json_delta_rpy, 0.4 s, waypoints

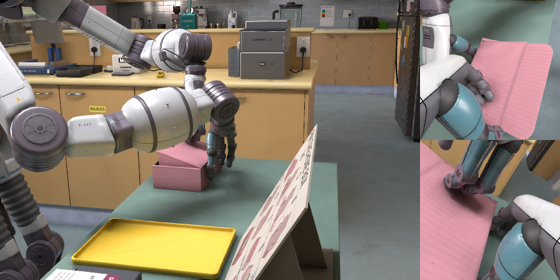R 657 24 822, -11 4 -99, 21 98 2, 98, tips 21 -2 153, 30 118 155, 6 117 154. L 542 114 909, -35 24 -90, -53 74 41, 49, tips 22 -23 153, 30 -92 154, 6 -93 154. Base. Camera 820 -1329 1269, -13 96 -26, 99 13 -2

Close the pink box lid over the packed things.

{"right": {"position": {"x": -0.2, "y": 0.2, "z": 0.0}, "thumb": {"thumb_x": 0.1, "thumb_y": 0.1, "thumb_z": 0.0}, "index": {"index_x": -0.8, "index_y": 0.3, "index_z": -0.2}, "middle": {"middle_x": 0.1, "middle_y": 0.2, "middle_z": 0.0}}, "left": {"position": {"x": -4.9, "y": -21.5, "z": 0.6}, "rotation": {"roll": 4.5, "pitch": -1.6, "yaw": 15.5}, "grip": 0.72, "thumb": {"thumb_x": 0.0, "thumb_y": 18.3, "thumb_z": 0.0}, "index": {"index_x": -0.1, "index_y": -28.6, "index_z": -0.9}, "middle": {"middle_x": 0.0, "middle_y": -17.4, "middle_z": 0.0}}, "base": {"forward": -0.2, "left": 0.1, "turn_left": 0.0}}
